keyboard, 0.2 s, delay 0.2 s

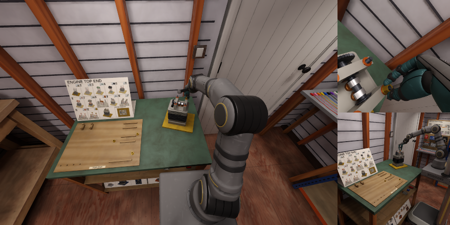R 114 518 573, 0 100 -1, -3 1 100, 0, tips 3 33 105, 20 46 105, 6 38 59. Base. Camera 746, 0 76 65, 100 0 0

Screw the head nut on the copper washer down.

> thumb 1 0 -1
